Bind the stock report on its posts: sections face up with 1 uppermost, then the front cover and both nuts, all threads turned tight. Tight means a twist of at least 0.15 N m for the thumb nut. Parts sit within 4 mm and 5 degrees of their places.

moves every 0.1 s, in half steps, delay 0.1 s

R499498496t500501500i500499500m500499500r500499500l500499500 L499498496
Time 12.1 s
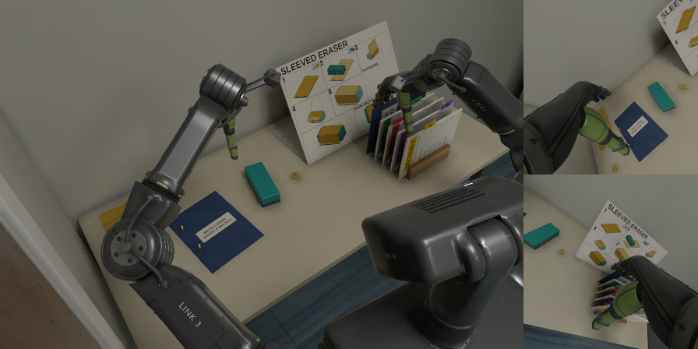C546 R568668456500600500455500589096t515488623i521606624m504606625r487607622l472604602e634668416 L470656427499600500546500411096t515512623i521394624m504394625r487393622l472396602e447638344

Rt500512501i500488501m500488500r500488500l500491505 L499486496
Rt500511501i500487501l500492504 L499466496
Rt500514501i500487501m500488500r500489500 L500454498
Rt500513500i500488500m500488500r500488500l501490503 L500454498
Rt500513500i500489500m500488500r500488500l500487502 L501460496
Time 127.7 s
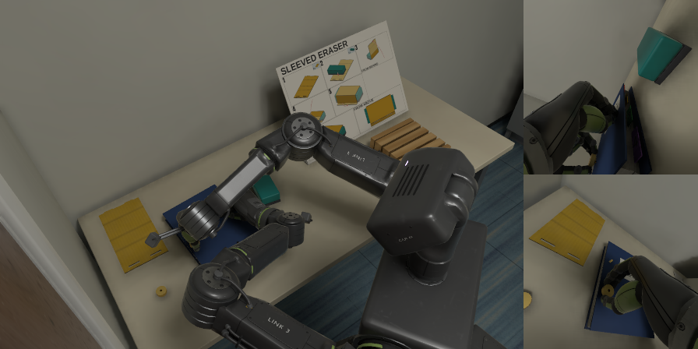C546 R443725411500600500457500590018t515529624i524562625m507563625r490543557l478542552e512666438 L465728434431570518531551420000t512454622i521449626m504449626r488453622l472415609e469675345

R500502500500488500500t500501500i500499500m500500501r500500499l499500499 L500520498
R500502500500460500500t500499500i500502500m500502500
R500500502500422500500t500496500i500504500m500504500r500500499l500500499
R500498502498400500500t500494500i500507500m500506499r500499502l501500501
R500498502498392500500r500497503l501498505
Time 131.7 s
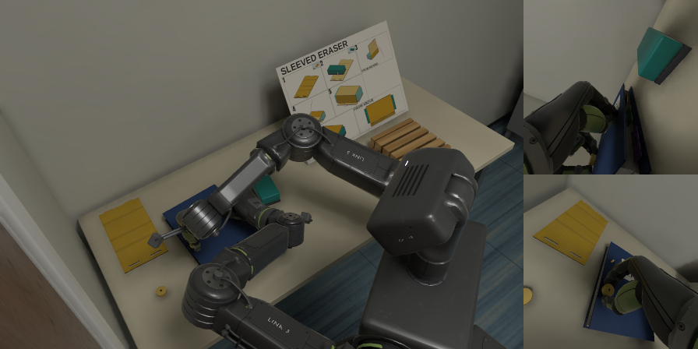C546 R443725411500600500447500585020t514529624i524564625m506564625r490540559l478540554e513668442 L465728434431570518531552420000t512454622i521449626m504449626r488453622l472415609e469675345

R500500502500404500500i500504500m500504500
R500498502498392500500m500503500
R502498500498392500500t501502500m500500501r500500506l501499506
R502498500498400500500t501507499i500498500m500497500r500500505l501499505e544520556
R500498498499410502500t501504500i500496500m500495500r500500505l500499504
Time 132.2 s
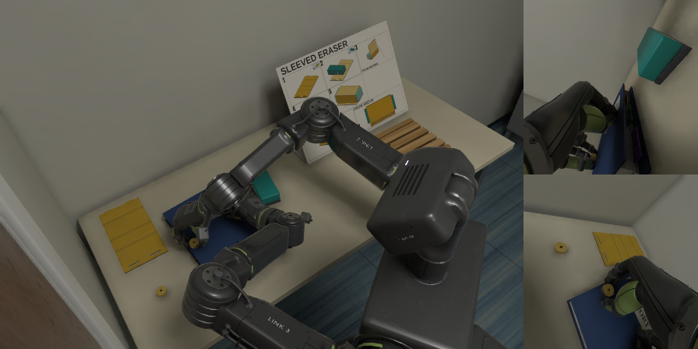C546 R444725411501600500400501507023t515529624i524567625m507567625r490540564l479539558e525672460 L465728434431570518531552420000t512454622i521449626m504449626r488453622l472415609e468675345

R498498499499436502500t500499501i500499501m500499500 L499518496
R498498500498466500500t500502500i500501500m500499500
R500498500500510500500t500508498i499499499m500498499r500500498l501501498
R500500500500550500500t501511497i499497499m500496498r500500497
R500500498502580500500l501501497e475486471
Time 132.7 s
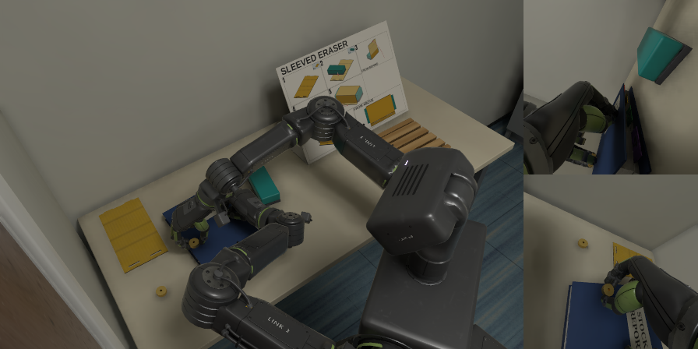C546 R444725412500600500401500487020t515530624i523565625m507565625r490540565l479539558e527674463 L465728434431570518531552420000t512454622i521449626m504449626r488453622l472415609e468675345

R500500498501600498500t501510497i500496499m499495498r500500497
R498500499500612500500r500500497l500500498
R498500499502616500500t502509498l500500498
R498498499502602500500m500496499r500500497l500500498
R498498499502580500500t502508498m500497499
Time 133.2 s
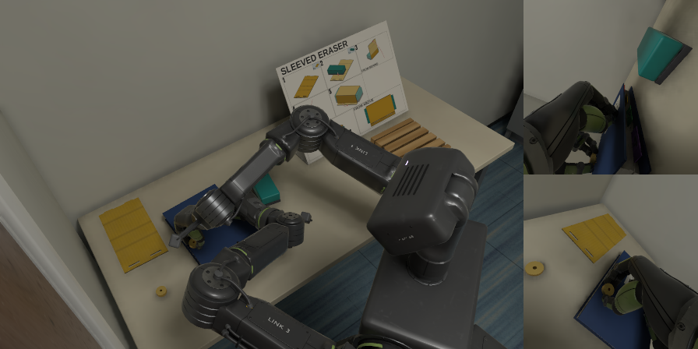C546 R443725411500600499438500579018t514531624i524564625m506563624r490540560l479540554e514670445 L465728434431570518531552420000t512454622i521449626m504449626r488453622l472415609e469675345

R500498500502542500500t501504499i500499500m500499500r500500499
R500498500502502500500t500499500i500501500m500501500r500500502l500500501
R500498502500454500500t500497500i500503500m500503500r500500502
R500500502500414500500t500497500i500504500m500503500
R502500501500396500500i500502500
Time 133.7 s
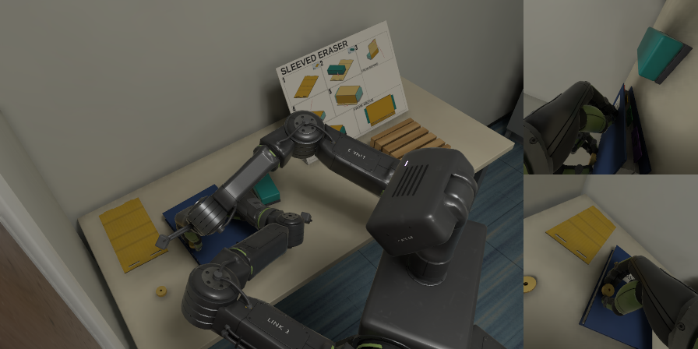C546 R443725411500600500427500568023t514528624i524567625m506566625r490540561l478540555e516670448 L465728434431570518531552420000t512454622i521449626m504449626r488453622l472415609e468675345

R502498500498392500500t501502501i500499501m501498501r500500505l501499505
R502498500498396500500i500497501
R500498500498400500500t501503500i500496500m500497500e540518548
R500500498499420502500t501505499i500498499l500500501e527506529
R500498498499452502500t501501500i500498500
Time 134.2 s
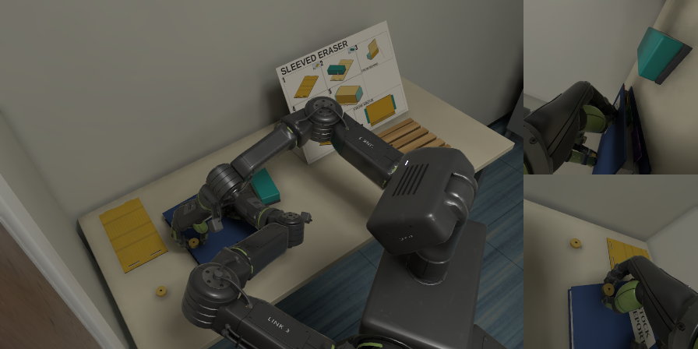C546 R443726412500600500401500484020t515529625i524565625m506565625r490540566l479539559e527674463 L465728434431570518531552420000t512454622i521449626m504449626r488453622l472415609e468675345

R500498498500492500500t500501500i500498500
R500498500500534500500m500498500
R500500498500568498500t500502499
R500500498500588498500i499498500
R500500500502600500500
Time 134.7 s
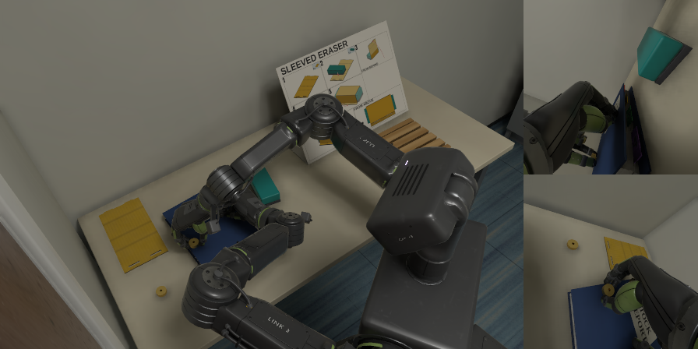C546 R443725411500600500402501520020t515529624i524564626m506564626r490540566l479539559e524669458 L465728434431570518531552420000t512454622i521449626m504449626r488453622l472415609e468675345

R500500500502610500500m501498499
R500500500502608500500
R500498498502592500500t501503499m500498499
R500498498500568500500m500498499
R502500500500536500500i500498499
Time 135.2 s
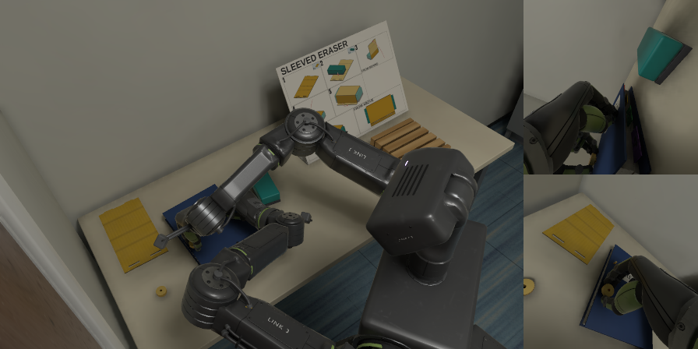C546 R443725411500600500453500588020t515529624i524564626m507564625r490540566l479539559e512667439 L465728434431570518531552420000t512454622i521449626m504449626r488453622l472415609e469675345

R502500500t501504500
hold
hold
R498498500500490500500t501497499i499504499m499504499
R499498502500476500500t501496499i499505499m499505499
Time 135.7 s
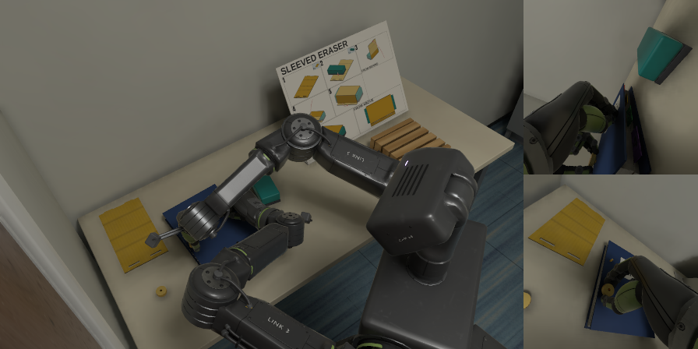C546 R443725411500600500455500589020t515529625i524564625m507565625r490540566l479539559e512667438 L465728434431570518531552420000t512454622i521449626m504449626r488453622l472415609e469675345

R499498502500442500500t501495499i499506499m499506499
R500498502498410500500t500497500i500503501m500503501
R502498501498394500500
R502498501498392500500t500504501i501498501m500497501e552514576
R500498500499400502500i501495500m500495500
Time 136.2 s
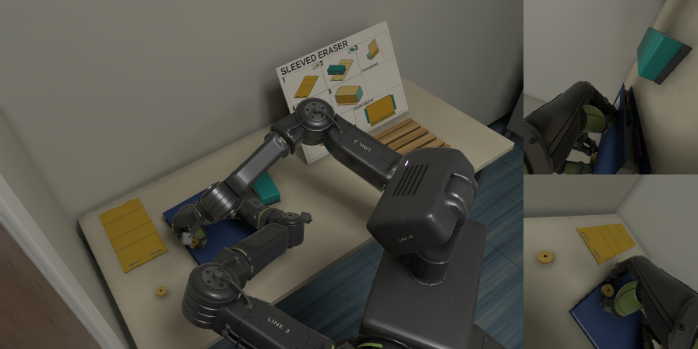C546 R443725412501600500405501530029t515525624i523569626m506569625r490540566l479539559e523668456 L465728434431570518531552420000t512454622i521449626m504449626r488453622l472415609e468675345

R500498500499408502500i500494500m500495500e535520545
R498498500499426502500t500502499i500498499m500498499
R498498500499454502500t500507498i499496499m500497499r500500499l500500499
R498498500500492500500t500512497i499495498m500495498r500500497l501500497
R500500500500534500500t500510498i499496499m500496499
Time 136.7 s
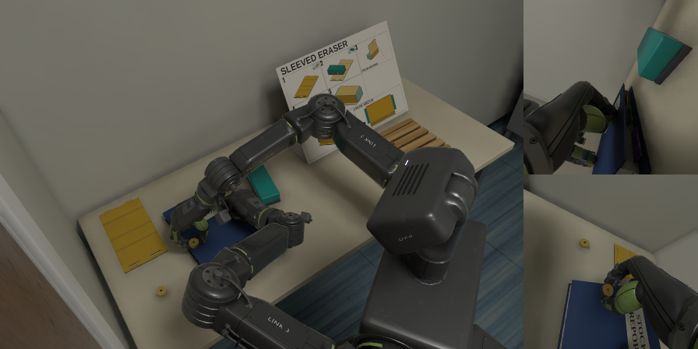C546 R443725412500600500402500479019t516529624i523564625m506563624r490540565l479539558e528672463 L465728434431570518531552420000t512454622i521449626m504449626r488453622l472415609e468675345

R500500498500570500500t500510497i500496499r500500497e480486476
R500500498501596498500t501510497i500495499r500500497l500500497e464496461
R498500499501608498500m500497499
R498500499502614500500i499495499r500500497
R498500499502608501500t503511498i499496499r500500497l500501498
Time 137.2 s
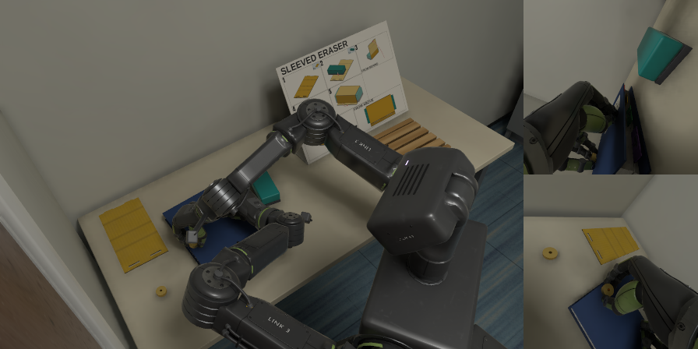C546 R443725412500600499420501560017t514530624i524563625m506562624r491540560l479539554e518669450 L465728434431570518531552420000t512454622i521449626m504449626r488453622l472415609e468675345

R500500498502590500500
R500500500502560500500t502506499i500498500m500498500r500500499l500500499e473492445
R500500500502518500500t500500499i500499500m500499500r500500501l500499501
R498500500500472500500t500498500i500502500m500502500r500500502
R499500502500428498500t500496500i500504500m500504500
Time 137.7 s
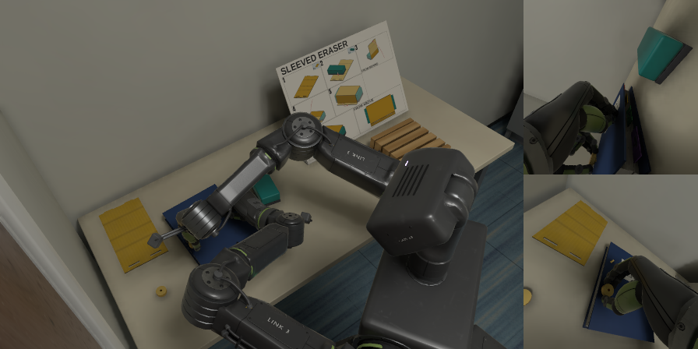C546 R443725411499600500446500584020t514528624i524563625m506563625r491540559l479539554e513667441 L465728434431570518531552420000t512454622i521449626m504449626r488453622l472415609e468675345

R500498502500402500500
R502498501498392500500
R502498501498394500500t501503500i499499500m500500501r499500506l500500506
R500498502498404500500t502508499i499497500m500497500r499501504l500500504e541522554
R500498500499414502500t501502500i499500500m500501500r500501505l500500504
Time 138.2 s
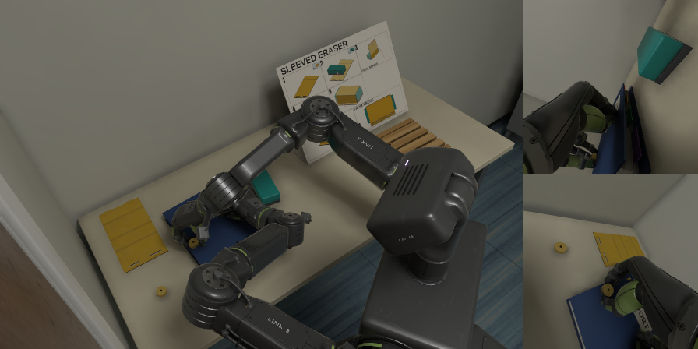C546 R443725412501600500400501506022t514529624i523566625m506566625r490540564l478539558e525671460 L465728434431570518531552420000t512454622i521449626m504449626r488453622l472415609e468675345

R498498500499438502500t501505499i500498499m500498499r500500501
R498498500498466500500t501508498i500496499m500497499r500500498l501501498e506508509
R498500500500510500500t501511497i500495499m500495498
R500500500500550500500m500496499r500500497
R500500498500582500500i499496499r500500497l501500498e475490471
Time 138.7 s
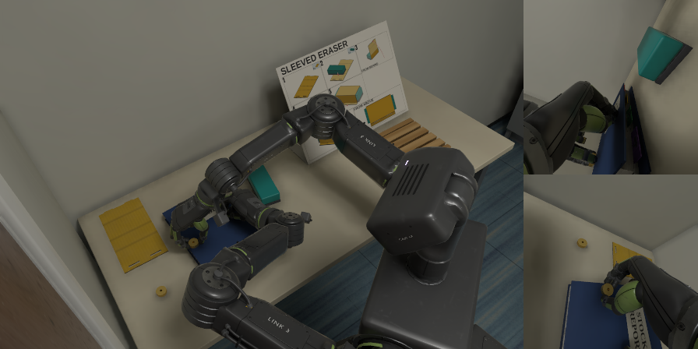C546 R443726412500600500400500493018t515530624i524564625m506563624r490540563l479540557e527671461 L465728434431570518531552420000t512454622i521449626m504449626r488453622l472415609e468675345

R500500498501602498500l500500498
R498500499501612498500i499495499r500500497l500500498
R498500500502614500500m500497499r500500497l500500498
R500500500502602500500
R500500500502582500500t502509498i499497499l500500498
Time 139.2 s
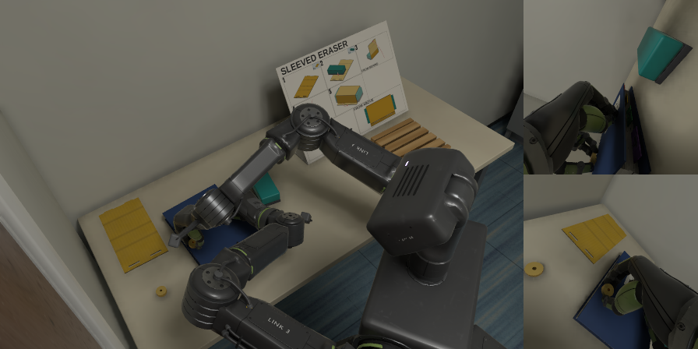C546 R443725412500600499438500579018t514530624i524563625m506563624r490540559l479540553e514668444 L465728434431570518531552420000t512454622i521449626m504449626r488453622l472415609e469675345

R500500500502542500500t501504500i500499500m500499500l500501500
R500500500502500500500t500499500i500501500m500501500r500500501l500500501
R500500502500454500500t500497500i500503500m500503500
R500500502498416500500t500496500i500504500m500504500
R500498502498396500500
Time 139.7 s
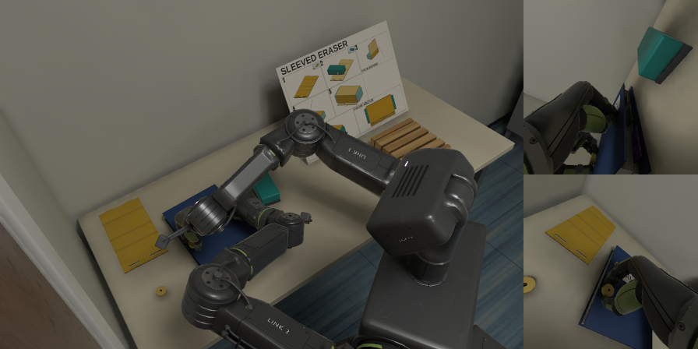C546 R443726412500600500427500569024t514527624i524566625m506565624r490540559l478540554e516668447 L465728434431570518531552420000t512454622i521449626m504449626r488453622l472415609e468675345

R500498502500392500500t501503500i500498500m500498501r500500507l501499506
R500498500500396500500i500499500m500500501r500500506
R500498500498404500500t501503500m500499500r500500505e538526551
R500498500499422502500t501503500m500499500
R500498500499450502500t501507499i500498500m500497499r500500499l500501499
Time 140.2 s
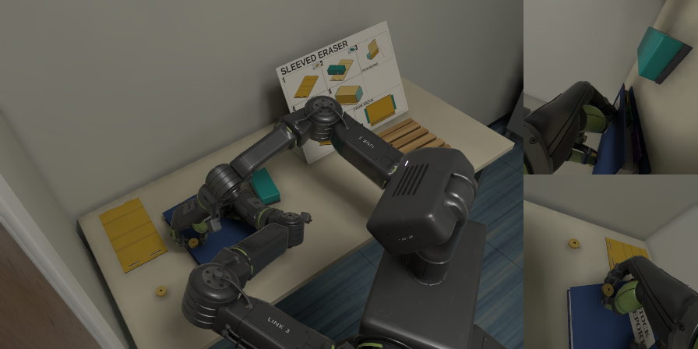C546 R443725412500600501401500485022t515529624i524566625m506565625r490540566l479539560e527674463 L465728434431570518531552420000t512454622i521449626m504449626r488453622l472415609e468675345

R498500500498486500500t501511497i499495499m500495498r500500497l500500497
R498500500500530500500l501500497
R500500498500568498500t501511497i499495499m500496499r500500497l501500497e482480477
R500500498500594498500r500500497l501501497e466484461
R500500498502608500500
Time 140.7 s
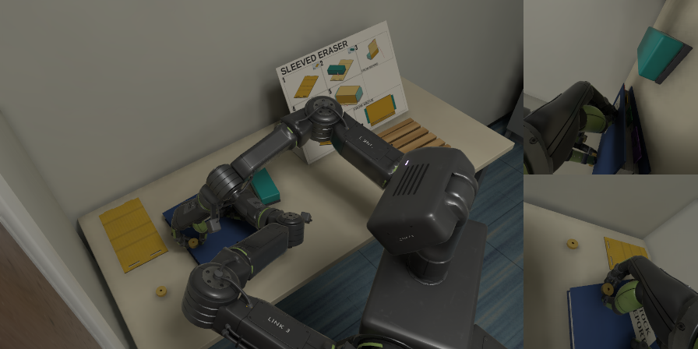C546 R443725412501600499402501520018t514531624i523564625m506563624r490540562l479539556e524672459 L465728434431570518531552420000t512454622i521449626m504449626r488453622l472415609e468675345

R498500499502614500500r500500497l500500498
R498500499502610500500r500500497l500500498
R498500499502594500500
R500500500502564500500t502507498i500498499m500498499
R500500500502522500500t501501500i500499500m500499500r500500501l500500501
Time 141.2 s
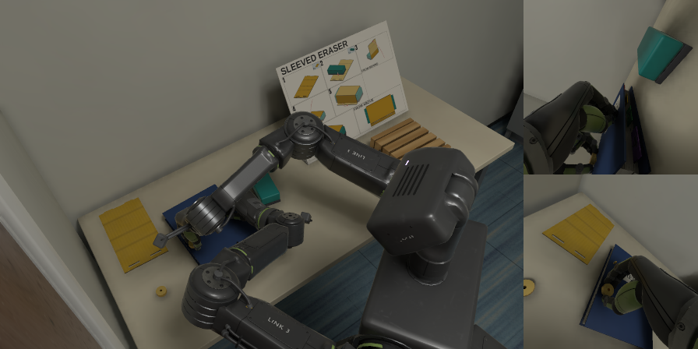C546 R443725411500600500449500586018t513530624i523564625m506563625r491540558l479540553e513670443 L465728434431570518531552420000t512454622i521449626m504449626r488453622l472415609e468675345

R500500502502480500500t500498500i500502500m500501500
R499500502500434500500t501496500i500504500m500504500
R500500502498404500500t500496500i500505500m500505500r500500501
R500498502498392500500t500497500i500503500
R500498502499392502500t501502500i500501500m500501500r499500507l500499506
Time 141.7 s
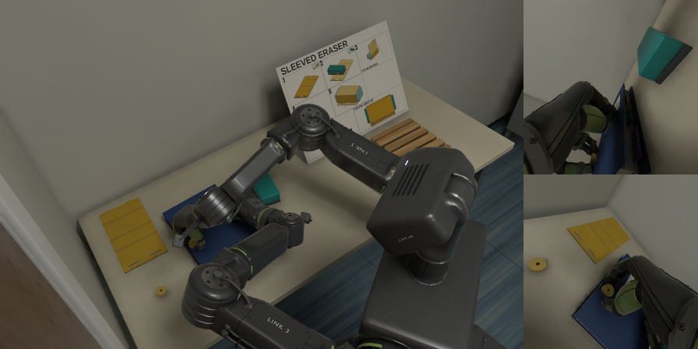C546 R443726412501600500410501543027t514526624i524569625m506568625r491540560l479540554e520671454 L465728434431570518531552420000t512454622i521449626m504449626r488453622l472415609e468675345

R500498500499398502500t502507499i500497500m500497500r499501505l500500505
R500498500499408502500t501505500i500496500r499501505l500500504e533510537
R500496500499436502500m500496500
R498496500498470500500t499500500i500501500m500501500r500500501
R498500500500516498500t500504499i500499500m500499500r500500499
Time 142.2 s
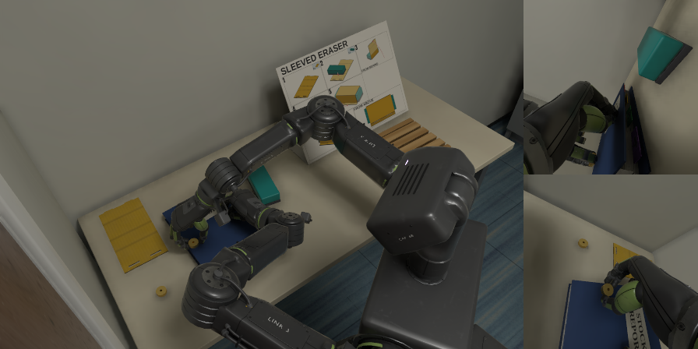C546 R443725412500600500403500476021t515529624i524566625m506565625r490540566l478539559e528675463 L465728434431570518531552420000t512454622i521449626m504449626r488453622l472415609e468675345

R500500498500554500500t501509497i499497499m500498499r500500497l501500497
R501500498500580500500t501510497i499496499m500496499
R499500496500594500500t502511497i499496499m500496499r500500497
R497498497502604500500i500495499r500500497l501501498
R498498499502612500500t503509498l501501498
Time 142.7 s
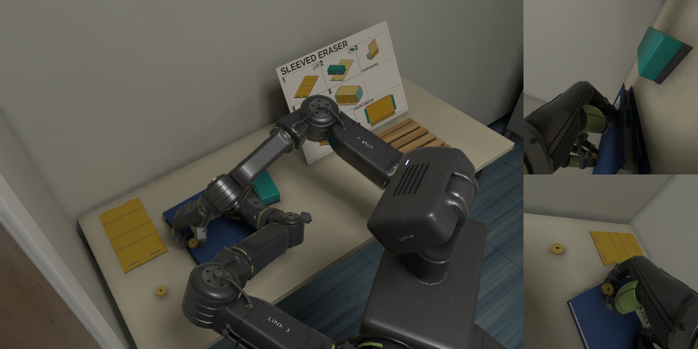C546 R443726412500600500412500547017t513531623i523565625m506562624r490540562l479539556e520668453 L465728434431570518531552420000t512454622i521449626m504449626r488453622l472415609e468675345

R498498499502604500500i500496499m500498499r500500497l500500498e449486413
R498498499502584500500l500500498
R500498498502554500500t504511497i499497499r500501497l500500498
Rl500501498
R498500500500506500500r500501498l500501498
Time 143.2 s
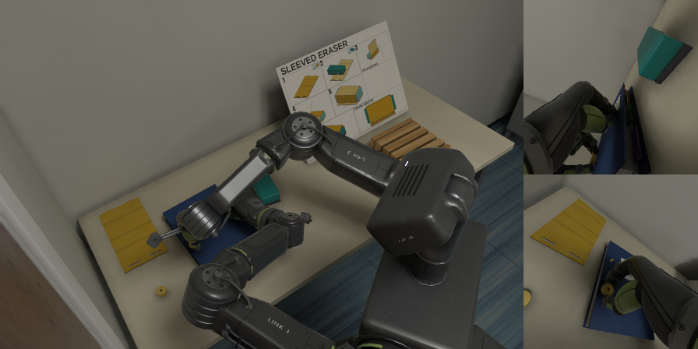C546 R443726411500600500457500590017t513531624i523565625m506563624r490541558l479540553e512666438 L465728434431570518531552420000t512454622i521449626m504449626r488453622l472415609e468675345

Rt505510498r500501498
Rt504509498
R496498501500494500500t502504499i500498500m500499500r500501500
R495498503500484500500t499500500i500501500m500501500r500499501l500500501
R495498503500454500500t500498500i500503500m500503500
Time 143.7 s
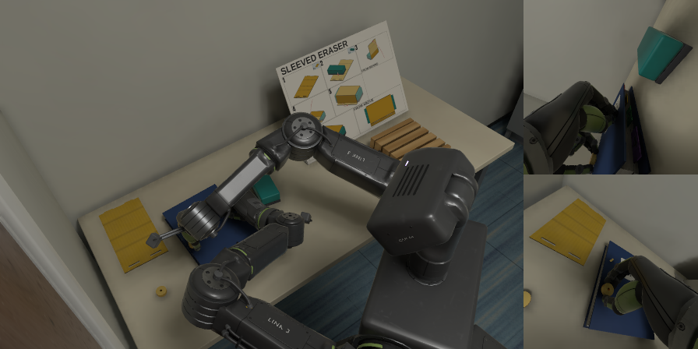C546 R443725412500600500452500588019t513529624i523565625m506563624r490542557l478541552e512666439 L465728434431570518531552420000t512454622i521449626m504449626r488453622l472415609e468675345

R497500503500416500500t500497500i500505500m500504500
R501500504498396500500i500502500
R500498502498390500500t502501500i500499500m500500501r500500505l501499504
R500498502498396500500t502501500i500497500m500497501r500500508l501498507
R500498500499406502500i500497501e538520551
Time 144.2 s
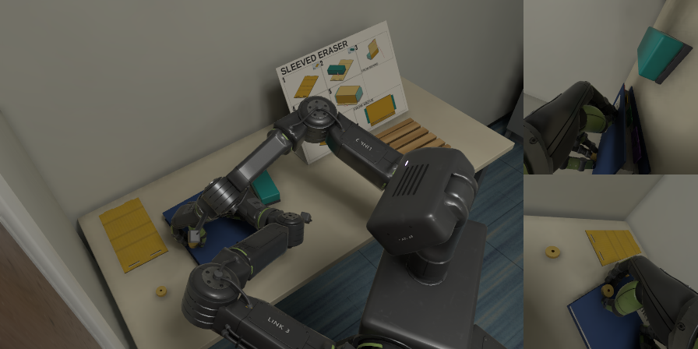C546 R443726412501600500402501518024t514527624i523567625m506566625r490540562l479540556e524670458 L465728434431570518531552420000t512454622i521449626m504449626r488453622l472415609e468675345

R500498500499418502500i500497500r500500504
R498498500500444502500t501505499i500500499m500499499r500500501
R499498502500480502500t501510498i500498499m500497499r500500498l500501498
R500498500500524500500t501513497i500497499m500496498r500500497l501500497
R500500498500560498500l501500497
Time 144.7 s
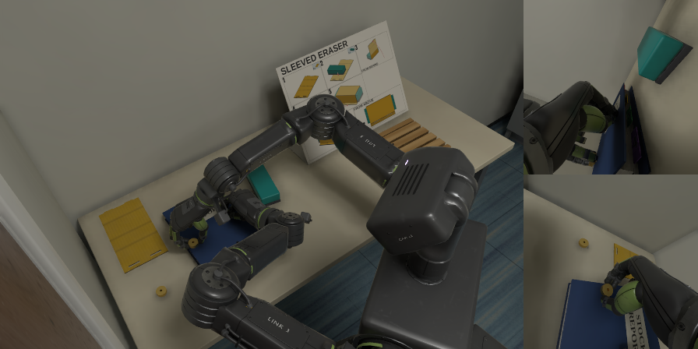C546 R443726412500600500401500485018t515530624i524565625m506562624r490540564l479539557e527672462 L465728434431570518531552420000t512454622i521449626m504449626r488453622l472415609e468675345

R500500498500588498500i499496499m500497499r500500497l501500498e470494466
R500498498500606500500r500500497l500500498
R497500497500614502500t504510497l500500498
R497498497502612501500r500500497l500500498
R497498497502596500500l500501498
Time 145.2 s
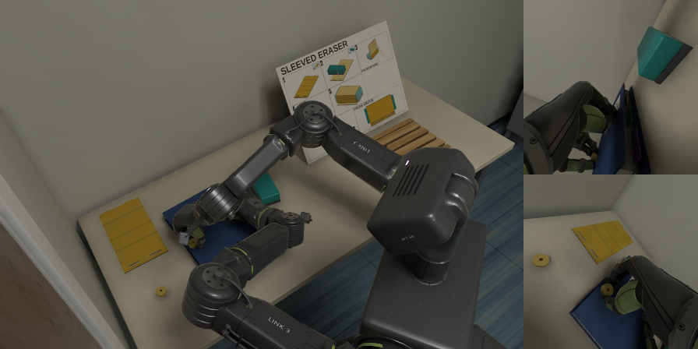C546 R443726412500600499429500570017t513530624i523564624m506561624r490540560l479539554e516669447 L465728434431570518531552420000t512454622i521449626m504449626r488453622l472415609e468675345

R498498499502572500500t504507499i500498500m500499500l500500499
R498498499502532500500t501502500i500499500r500500501l500500501
R496500501502488500500t500499500i500501500m500501500
R496500501500442502500t500497500i500503500m500503500e526490543
R498498500499408502500t501497500i500504500m500504500
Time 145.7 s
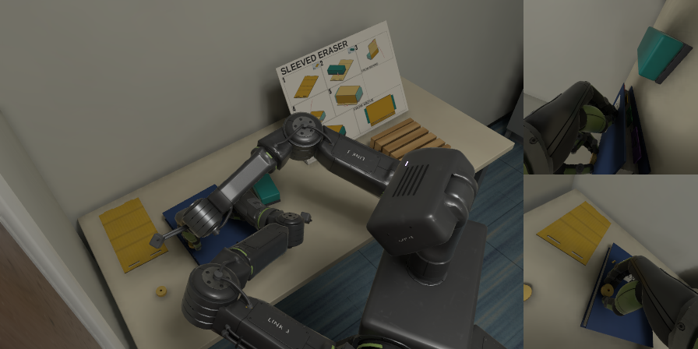C546 R442726412500600500437500577021t512528624i523565625m506563625r491540560l479540554e514668444 L465728434431570518531552420000t512454622i521449626m504449626r488453622l472415609e468675345

R500498502498394500500i500502500
R500498502500394500500t502501501i500499501m500502501r499500506l500499505
R500498502500400502500t502506499i500499500m500499500
R500498500499408502500t502510498i500497499m500496499r500501502l500500502e535518543
R500498500499430502500t501503500i500499500m500499500r500500501l500500501
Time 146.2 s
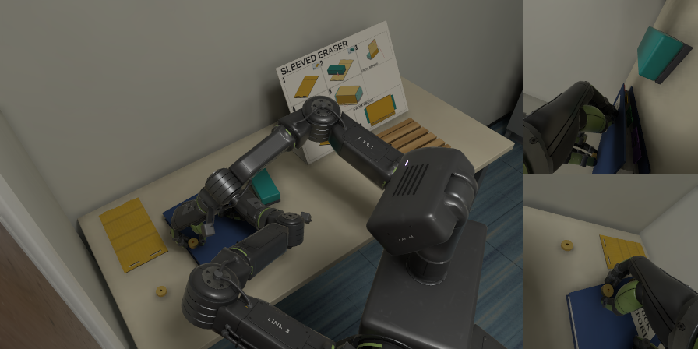C546 R443726412500600501400500494021t515529624i523566625m506564624r490540565l478539559e526672461 L465728434431570518531552420000t512454622i521449626m504449626r488453622l472415609e468675345

R498496500498458500500t501506499i500498500m500499500r500500499l501501500
R498498500498498500500t500509497i500496499m500498499r500500497l501501498
R498500500500538500500t500509497r500500497
R500500500500572498500t500510497r500500497e480486476
R500500498500598498500t501510498r500500497l500500498
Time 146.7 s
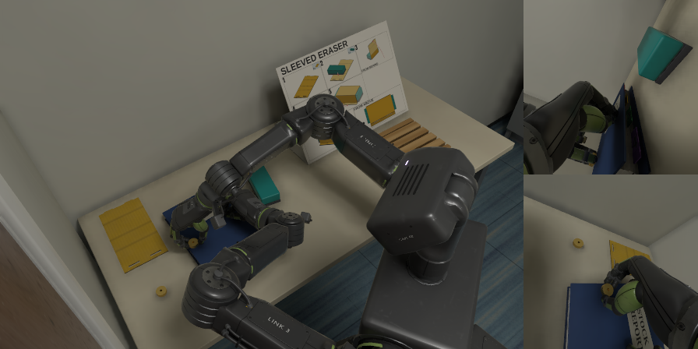C546 R443726412501600500400501504018t514530623i524564624m506563624r490540562l479540556e526672460 L465728434431570518531552420000t512454622i521449626m504449626r488453622l472415609e468675345

R498500499502612500500t503510498m500498500l500500498e450484436
R498498499502616500500i499496500r500500497l500501498
R498498499502606500500t504510498r500501497l500501498
R498500499502590501500t505510497l500501498
R498500499502556501500t502505499i500498499m500499500r500500499l500500499
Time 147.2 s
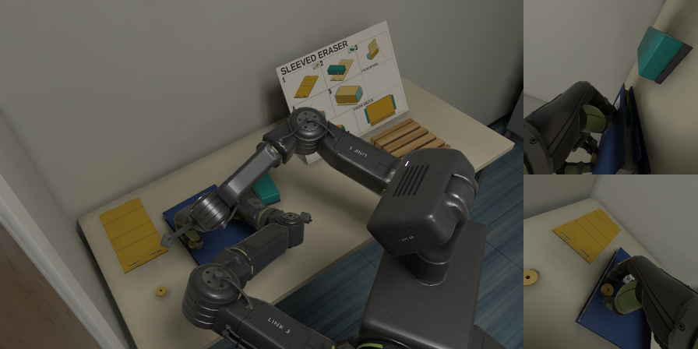C546 R443726412500600499446500584018t513530624i524563625m506562624r490541558l478541553e513669442 L465728434431570518531552420000t512454622i521449626m504449626r488453622l472415609e468675345

R498500500502516500500t500501500i500500499m500500499r500499502l500499501
R497500503500470500500t500498500i500503500m500502500
R499500502500426500500t501496500i500505500m500505500
R500498502500400500500i500504500
R500498502500392500500i500501500
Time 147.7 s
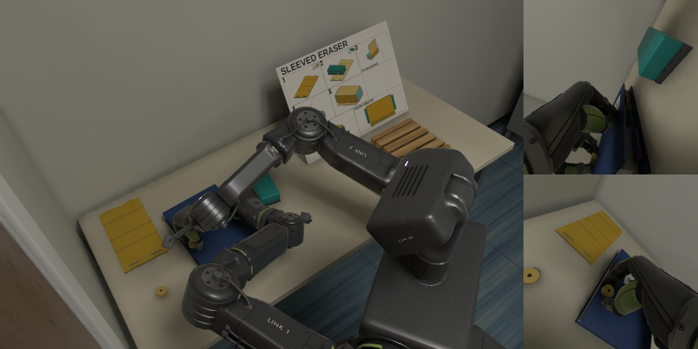C546 R443726412500600500424500565025t513526624i524567625m506566624r490540560l478540554e515669446 L465728434431570518531552420000t512454622i521449626m504449626r488453622l472415609e468675345

R500498500499396502500t502504500i500497501m500497501r500500507l501499506
R500500500499404502500i500497501m500497501e541522554
R500498500499414502500i500496500
R499498502498440500500t500503499i500500499m500501499r500501501l500500501
R498498500498472500500t500507498i499499499m500499499r500500498l500500498
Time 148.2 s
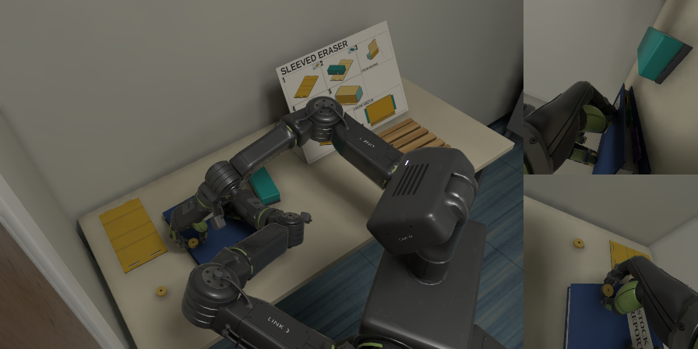C546 R442726412500600500402500480021t515528624i524565625m506564625r490540566l479539560e527675463 L465728434431570518531552420000t512454622i521449626m504449626r488453622l472415609e468675345

R500500498500516500500t501510497i499497499m500498498r500500497l501500497e499486494
R500500500500554500500r500500497
R500500498500584498500t501510498i500496499m500497499r500500497l501501497e472490469
R500500498500604498500r500500497
R497500497502612500500r500500497l500500498
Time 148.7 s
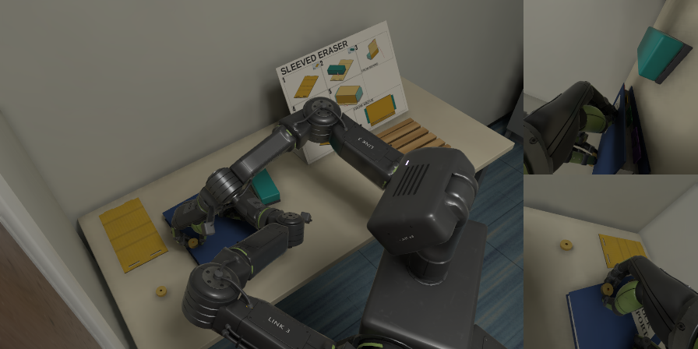C546 R443726412501600499405501532017t513530624i524564625m506562623r490540562l479540555e522672457 L465728434431570518531552420000t512454622i521449626m504449626r488453622l472415609e468675345

R497498497504614499500t504509498r500500497l500500498
R498498499502602501500l500500498
R498498499502580501500t504508498m500499500r500500498
Rt501503499i500499500r500500501l500500501
R498500500502498500500t500499500i500501500m500501500
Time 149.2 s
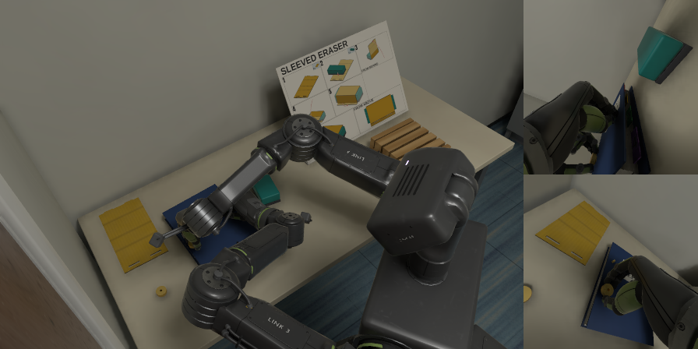C546 R443726412500600500453500588018t512530624i524564625m506562624r491540559l479540553e512670440 L465728434431570518531552420000t512454622i521449626m504449626r488453622l472415609e468675345

R496500501500450502500t500497500i500503500m500503500
R499498502500412502500t501497500i500504500m500504500
R500498502500396500500i500502500
R500498502498392500500t502500501i500497501m500499502r499500506l500499505
R500498500498396500500t502500501i500497501
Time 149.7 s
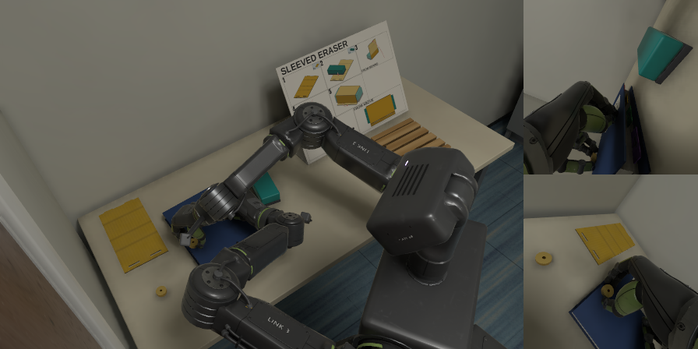C546 R442726412501600500405501532025t513526624i524566625m506566624r490540562l479539556e522672456 L465728434431570518531552420000t512454622i521449626m504449626r488453622l472415609e468675345

R500498502499402502500i500499500m500500501e537516545
R500498500499424502500t501507499i500498499m500498499r500501501e524502525
R500498500499456502500t501512498i499496499m500497499r500501497l501501498
R500500500500496500500t501514497i499495499m500495498r500500497
R500500500500538500500r500500497l501501497
